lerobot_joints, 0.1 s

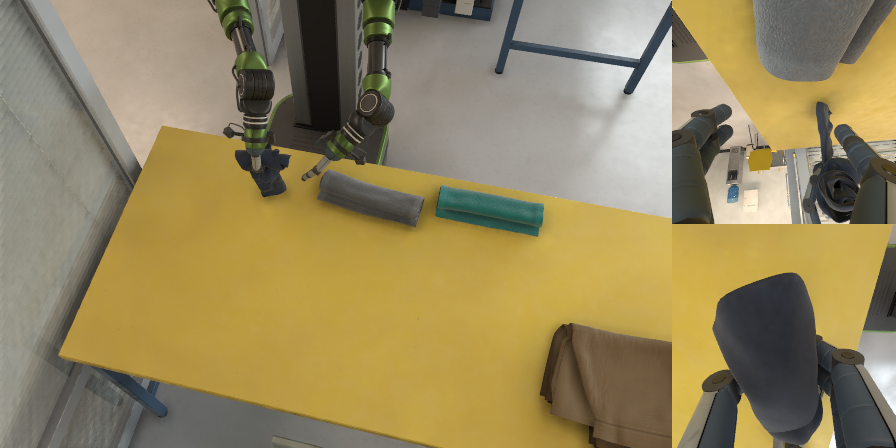R joints -30 10 83 -20 -54 -150, 550 11 919, 5 1 -100, -99 -10 -5, 2, tips 0 -9 144, 12 10 146, -12 11 146. L joints 11 -6 85 60 -51 146, 481 133 876, 4 -63 -78, 98 -12 14, 106, tips 0 62 145, 12 -61 147, -12 -61 147. Torso joints 778. Base. Camera 1407 464 2328, -45 -14 -88, -23 97 -3
{"right_j1.pos": -29.9, "right_j2.pos": 9.8, "right_j3.pos": 83.5, "right_j4.pos": -20.0, "right_j5.pos": -54.3, "right_j6.pos": -149.7, "right_grip.pos": 2, "right_thumb_x.pos": 0.0, "right_thumb_y.pos": -9.0, "right_thumb_z.pos": 144.3, "right_index_x.pos": 11.5, "right_index_y.pos": 9.6, "right_index_z.pos": 146.1, "right_middle_x.pos": -11.5, "right_middle_y.pos": 11.2, "right_middle_z.pos": 146.3, "left_j1.pos": 10.6, "left_j2.pos": -6.1, "left_j3.pos": 85.1, "left_j4.pos": 59.7, "left_j5.pos": -50.7, "left_j6.pos": 146.2, "left_grip.pos": 84, "left_thumb_x.pos": 0.0, "left_thumb_y.pos": 62.0, "left_thumb_z.pos": 145.5, "left_index_x.pos": 11.5, "left_index_y.pos": -60.6, "left_index_z.pos": 146.9, "left_middle_x.pos": -11.5, "left_middle_y.pos": -60.9, "left_middle_z.pos": 146.8, "t1.pos": 778.3, "forward.pos": 0.0, "left.pos": 0.0, "turn_left.pos": 0.0}

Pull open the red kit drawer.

{"right_j1.pos": -29.9, "right_j2.pos": 9.8, "right_j3.pos": 83.5, "right_j4.pos": -20.0, "right_j5.pos": -54.3, "right_j6.pos": -149.7, "right_grip.pos": 0, "right_thumb_x.pos": 0.0, "right_thumb_y.pos": -7.3, "right_thumb_z.pos": 143.6, "right_index_x.pos": 11.5, "right_index_y.pos": 8.7, "right_index_z.pos": 144.9, "right_middle_x.pos": -11.5, "right_middle_y.pos": 9.4, "right_middle_z.pos": 145.9, "left_j1.pos": 10.6, "left_j2.pos": -6.1, "left_j3.pos": 85.0, "left_j4.pos": 59.8, "left_j5.pos": -50.7, "left_j6.pos": 146.1, "left_grip.pos": 84, "left_thumb_x.pos": 0.0, "left_thumb_y.pos": 62.8, "left_thumb_z.pos": 145.1, "left_index_x.pos": 11.5, "left_index_y.pos": -61.0, "left_index_z.pos": 146.8, "left_middle_x.pos": -11.5, "left_middle_y.pos": -61.3, "left_middle_z.pos": 146.8, "t1.pos": 778.3, "forward.pos": -8.5, "left.pos": -1.5, "turn_left.pos": 0.0}
